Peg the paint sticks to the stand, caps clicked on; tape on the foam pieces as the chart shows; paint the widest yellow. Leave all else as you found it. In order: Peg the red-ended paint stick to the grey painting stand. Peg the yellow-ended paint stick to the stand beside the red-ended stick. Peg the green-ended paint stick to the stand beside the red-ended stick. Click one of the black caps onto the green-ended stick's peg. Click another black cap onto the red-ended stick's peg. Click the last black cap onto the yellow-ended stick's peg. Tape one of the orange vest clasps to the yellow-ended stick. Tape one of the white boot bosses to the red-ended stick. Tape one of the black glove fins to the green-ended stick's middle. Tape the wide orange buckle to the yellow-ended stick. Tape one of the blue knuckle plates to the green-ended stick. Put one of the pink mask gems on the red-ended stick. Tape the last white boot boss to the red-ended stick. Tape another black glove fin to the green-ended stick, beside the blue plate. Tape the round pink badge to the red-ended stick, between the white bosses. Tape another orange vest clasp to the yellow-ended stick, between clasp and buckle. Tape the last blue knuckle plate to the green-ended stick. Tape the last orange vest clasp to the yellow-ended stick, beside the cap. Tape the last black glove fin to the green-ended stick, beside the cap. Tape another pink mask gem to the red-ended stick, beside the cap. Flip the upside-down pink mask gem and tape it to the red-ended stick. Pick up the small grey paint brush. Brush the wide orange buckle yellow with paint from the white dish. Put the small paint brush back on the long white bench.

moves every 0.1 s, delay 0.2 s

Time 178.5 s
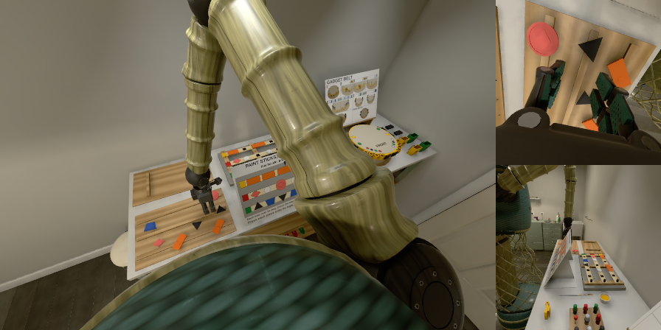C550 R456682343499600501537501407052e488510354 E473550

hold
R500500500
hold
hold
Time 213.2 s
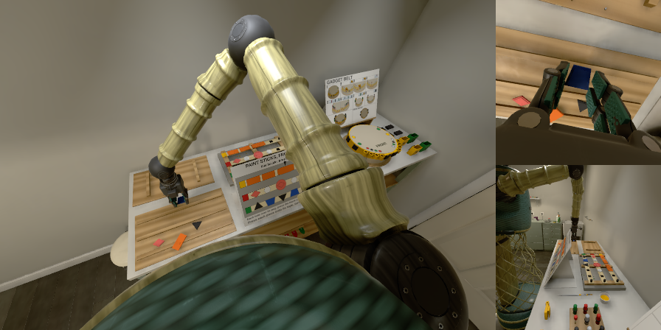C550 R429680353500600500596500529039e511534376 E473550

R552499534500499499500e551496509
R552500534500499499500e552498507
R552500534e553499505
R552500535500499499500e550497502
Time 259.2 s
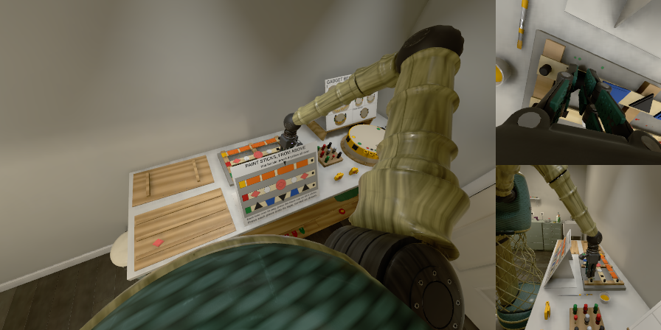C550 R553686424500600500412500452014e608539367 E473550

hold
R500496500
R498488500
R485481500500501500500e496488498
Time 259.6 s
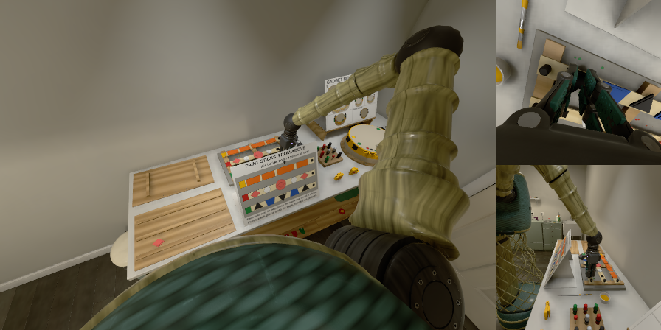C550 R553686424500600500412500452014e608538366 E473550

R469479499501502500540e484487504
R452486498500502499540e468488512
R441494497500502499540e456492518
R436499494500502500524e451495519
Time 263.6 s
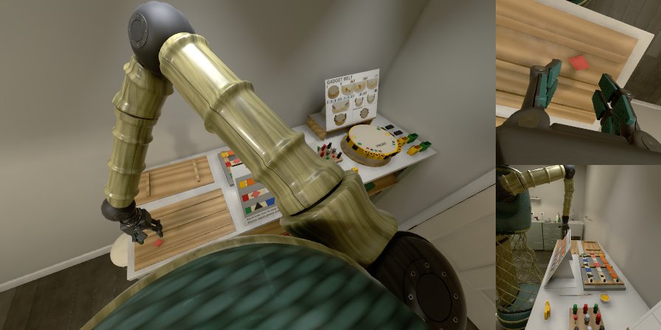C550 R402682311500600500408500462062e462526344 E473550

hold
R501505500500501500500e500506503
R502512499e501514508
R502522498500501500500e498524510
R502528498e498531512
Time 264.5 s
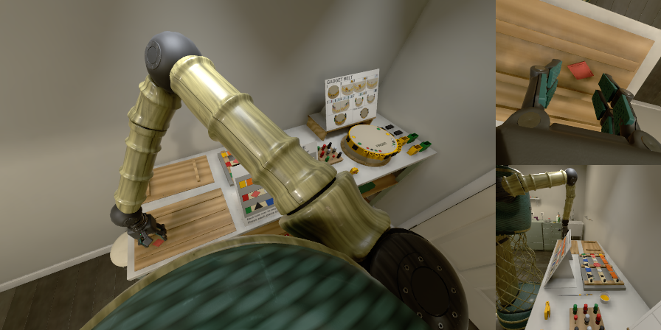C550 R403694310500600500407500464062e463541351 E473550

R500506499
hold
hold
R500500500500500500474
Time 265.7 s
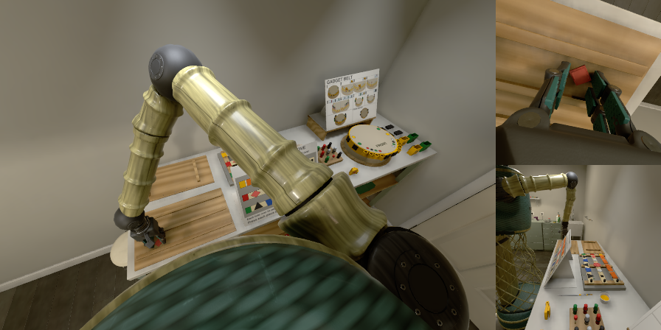C550 R402697310500600501407500464036e461543350 E473550

R500487500500500500496
R501488499500500500490
R500492500500500500505
hold
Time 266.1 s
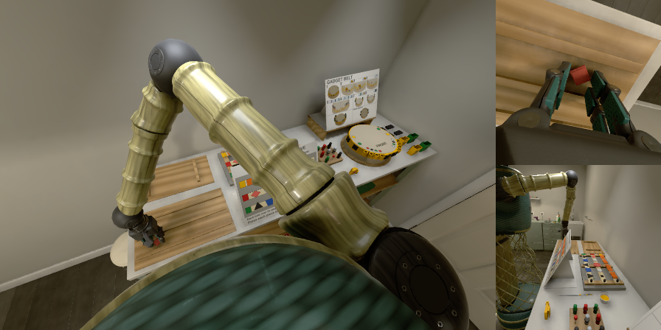C550 R402693310500600501407500464033e463539350 E473550

hold
R500500499500501500496
hold
R500500500
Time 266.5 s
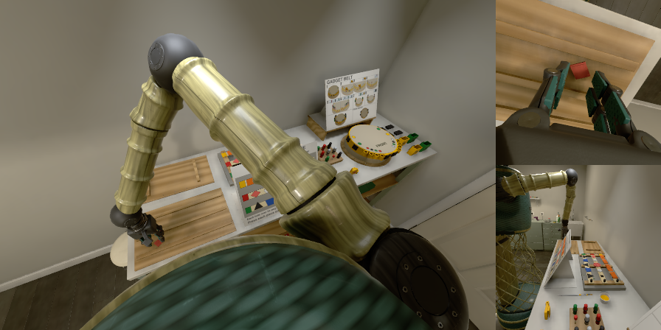C550 R403692311500600501407500464039e463538350 E473550

hold
hold
hold
hold
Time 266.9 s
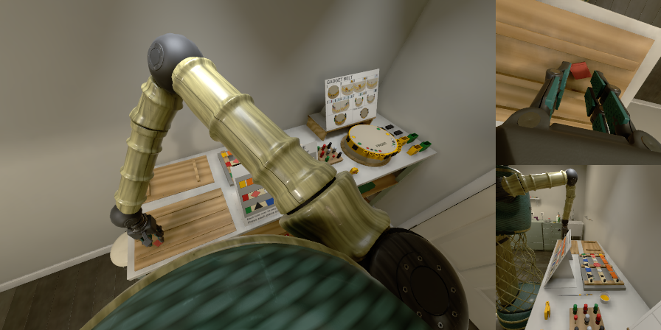C550 R402692310500600501407500464035e463538350 E473550

R501502496500503500465
R502505494499505500500
R501507495499504500500
R501509498500502500500
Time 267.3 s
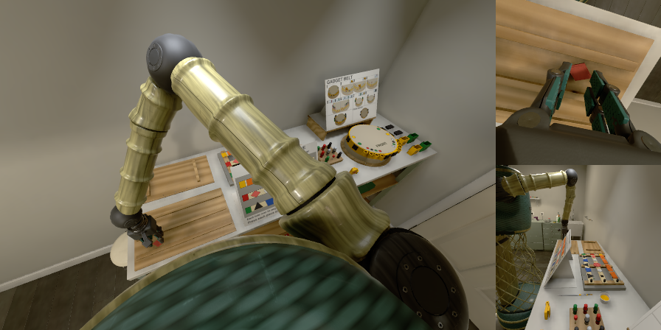C550 R403693309500600500406500467025e462538350 E473550

R500509500e499510503
R500509500e504515509
R500506501500497500500e507514511
R500503502500494500500e508510510
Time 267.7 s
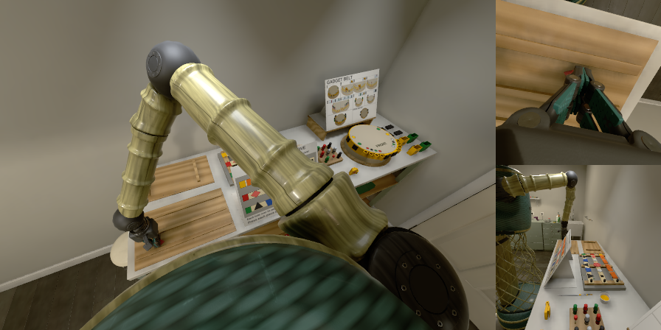C550 R403697309500600500405500470000e462543351 E473550

R499502503500492500500
R498502504500491500500
R498502504500491500500
R499502503500493500500e503504504
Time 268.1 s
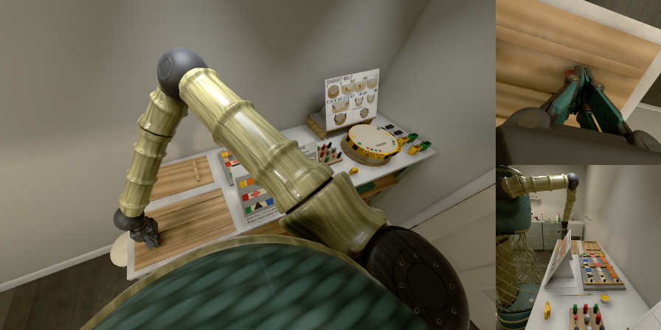C550 R402697310500600500409500460000e464546354 E473550

R499501502500496500500
hold
hold
R500496501
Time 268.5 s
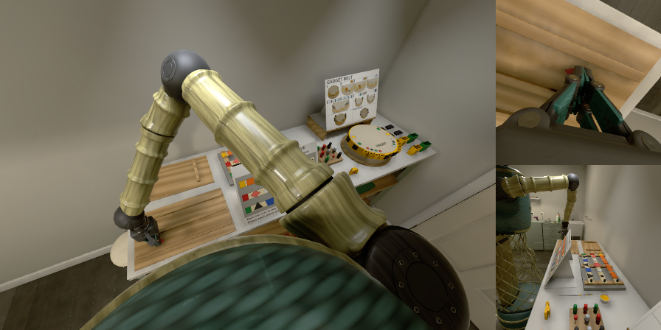C550 R402697310500600500412500453000e465547355 E473550

R499490502500501500540
R498480504500504500540
R498475505500506500540e510482503
R499477505500506500540e511485504
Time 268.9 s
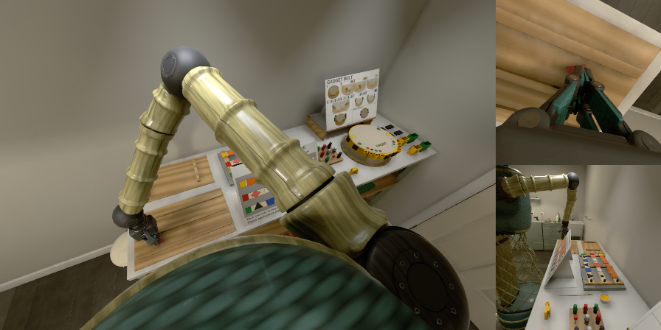C550 R402693311500600500410500456000e466543354 E473550

R499485504500505500540e508490503
R499493502500503500540
R499498500500501500540
R500500500500500500540
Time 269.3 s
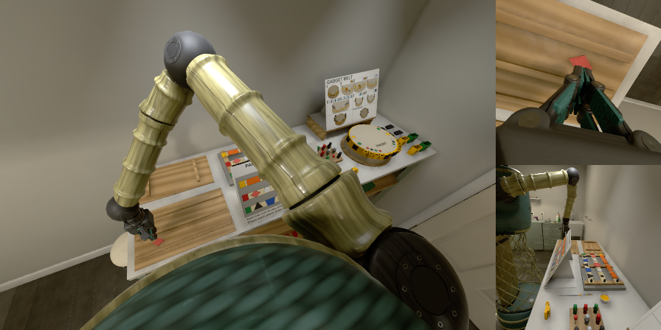C550 R401686313500600500407500462017e469538355 E473550

R500500500500500500521
hold
hold
hold
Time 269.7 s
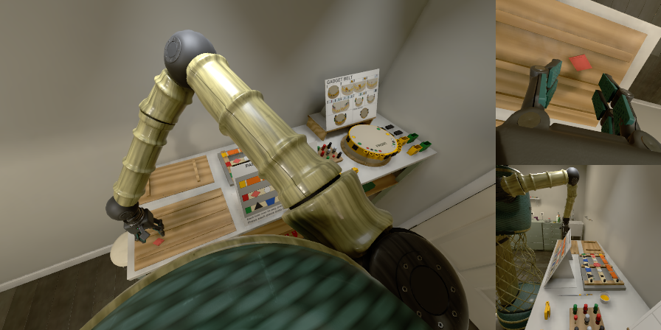C550 R401686313500600500407500462062e469538355 E473550

hold
hold
R500500499
R499500499
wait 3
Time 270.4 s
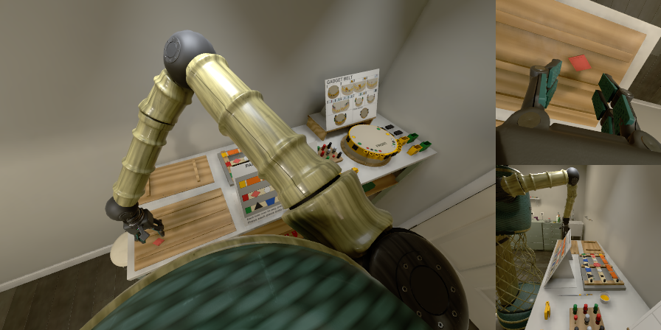C550 R401686313500600500407500462062e469538355 E473550

R502504497500500500494
R503509494
R504515491500501500500
R504519490e489513495
R503519493500501500500e491514497
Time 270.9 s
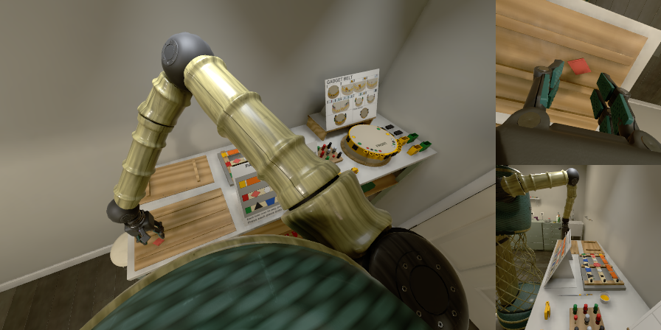C550 R402689311500600500407500463056e467540354 E473550

R502515497e493510497
R501512499e495508498
R501510499e496508499
R500506499e498505500
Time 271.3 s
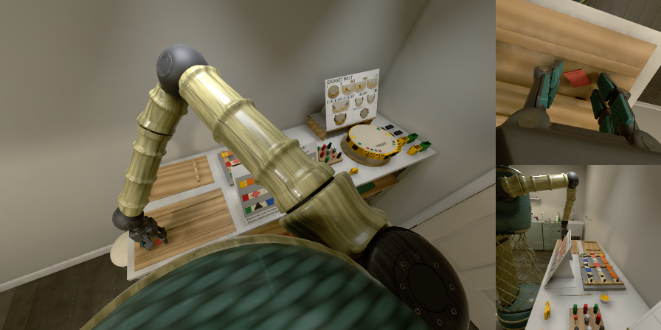C550 R403696309500600500407500464056e464545353 E473550

hold
hold
R500500500500500500472
hold
hold
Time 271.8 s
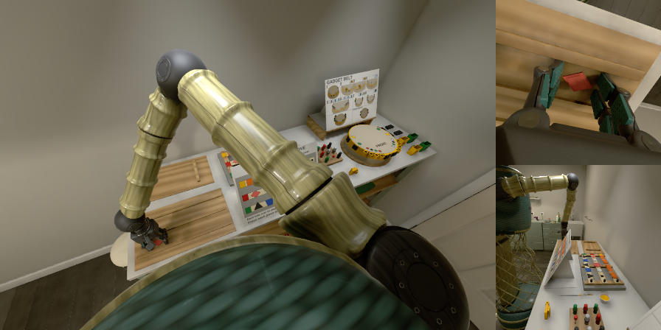C550 R403698309500600500407500464056e463546353 E473550

hold
hold
hold
R499502500500500500495
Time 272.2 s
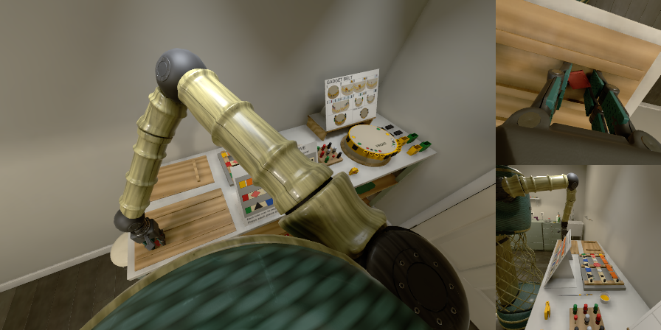C550 R403697309500600500407500464032e463546353 E473550

hold
hold
R500505500
hold
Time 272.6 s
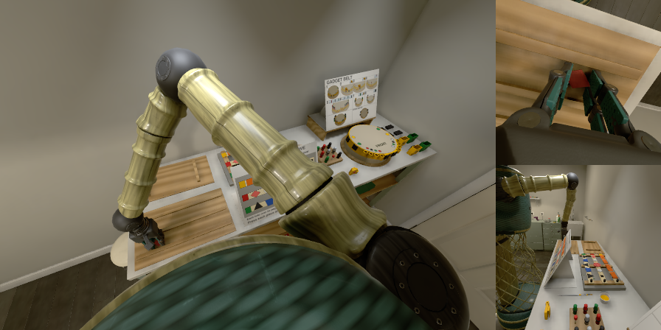C550 R403697309501600501407501464029e463546353 E473550

hold
R500503500499500502496
R500500500499500502509
R501498500500500501500
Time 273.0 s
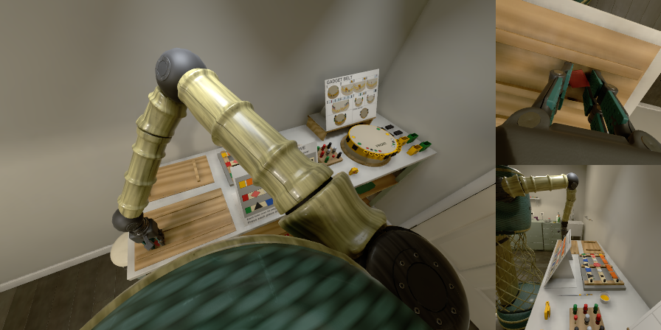C550 R403697309501600500407501464029e463545353 E473550

R501495500500500500538
R500491500
R499490500
R500494500
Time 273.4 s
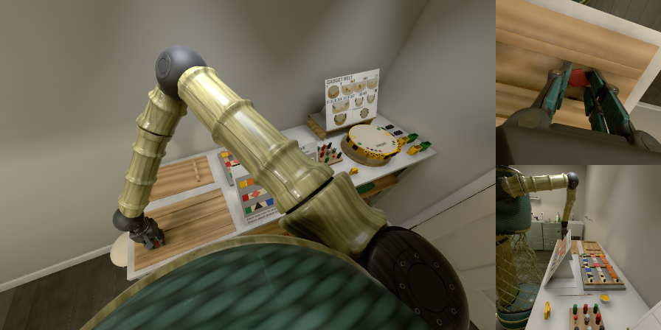C550 R403695309500600500407500464051e464543353 E473550

R500498500
hold
hold
R501505500500500500497
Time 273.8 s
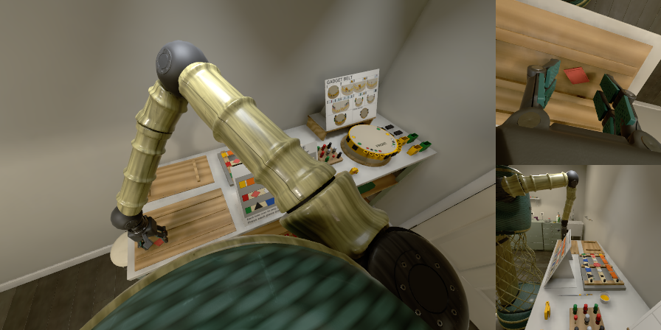C550 R403693309500600500407500464066e465542353 E473550

R503509500e499507501
R503511500e498510501
R501510501e497509500
R500507500e498505500
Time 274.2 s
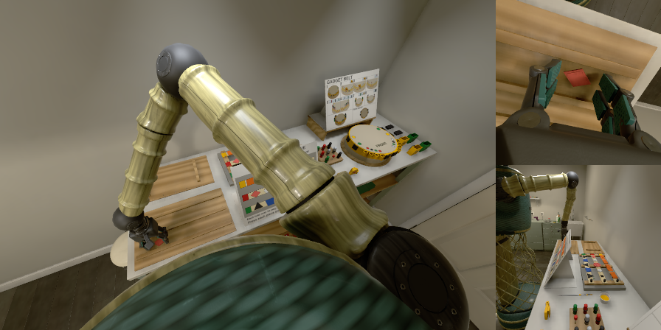C550 R404695309500600500407500464063e464543353 E473550

hold
hold
R500499500500500500465
hold
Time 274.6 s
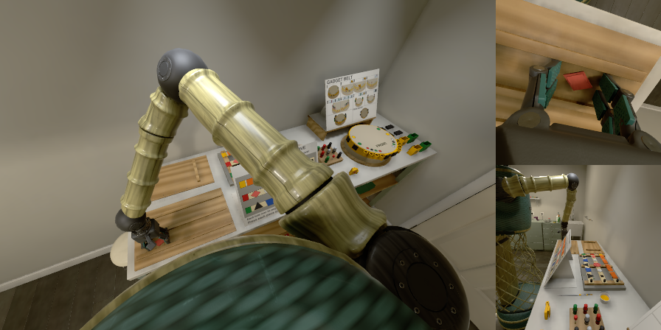C550 R404698309500600500407500464063e464546353 E473550

R500500500
hold
hold
hold
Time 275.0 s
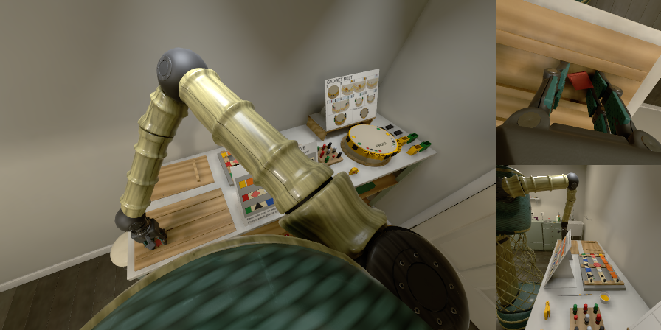C550 R404697309500600500407500464035e464545353 E473550

hold
hold
R500496500
R500491500500500500497
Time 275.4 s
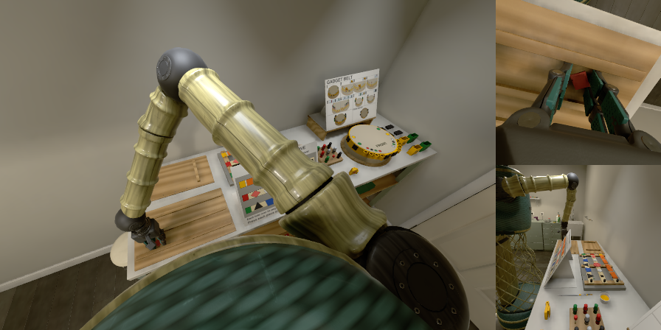C550 R404697309500600500407500464030e464545353 E473550

R500484500
R501478501e509486503
R504467508e519477508
R510461517e528473512
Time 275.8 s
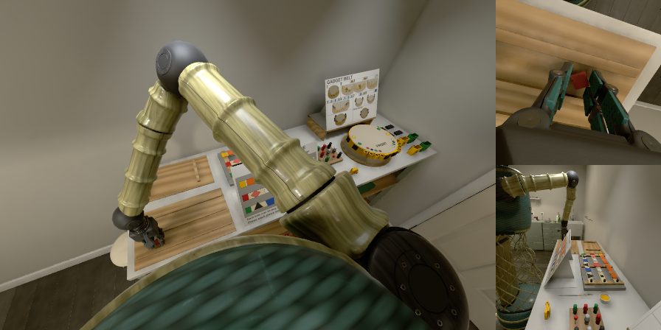C550 R404691309500600500407500464029e466540353 E473550

R521472533e537478519
R531489546e543488525
R535499553e545496527
R537501554e547497526
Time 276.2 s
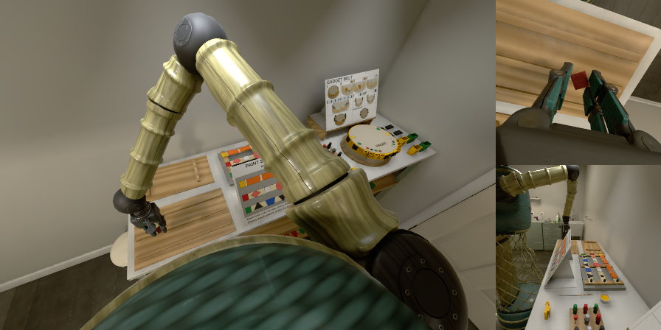C550 R412680322500600500407500464029e480531361 E473550

R538500553500499500500e548497524
R538499550e548497521
R540499550e548498518
R541500550e548499516
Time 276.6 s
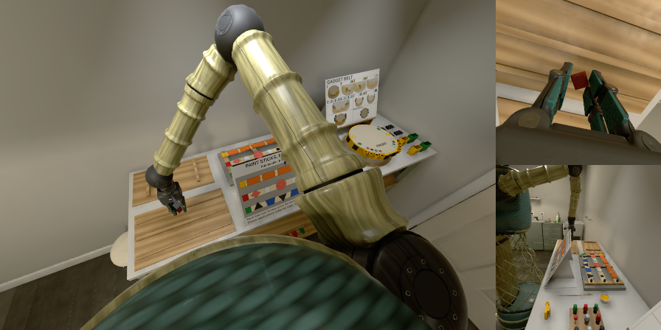C550 R428680344500600500407499463029e501530371 E473550

R541500550e550500515
R542500548e550501513
R543500546e549501510
R544500546e549502508
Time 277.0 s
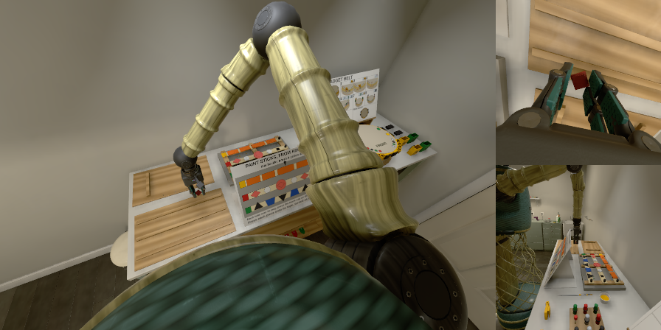C550 R446679365499600499407499463029e523530377 E473550

R545500545e549503506
R546500544e548503504
R547499543e548504502
R547499541e547504500
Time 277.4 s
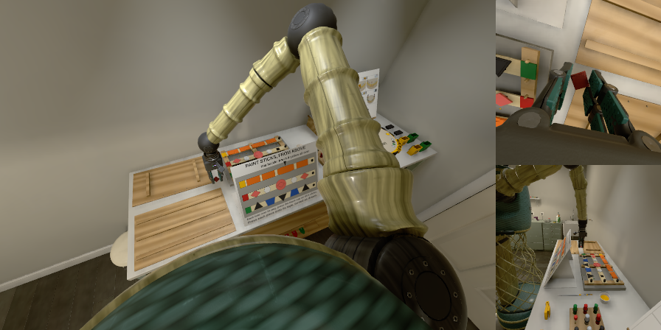C550 R465679385500600499407499463029e545532380 E473550

R548500540e546506499
R549500540501499499500e547507497
R550500540e544509496
R551500538e543508494
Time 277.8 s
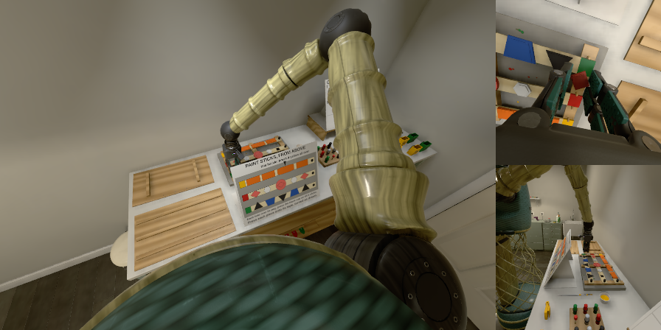C550 R486679403500600500407500462029e566535380 E473550

R552500537e541508493
R551500535e539510492
R552500535e538510491
R553500534e537511490
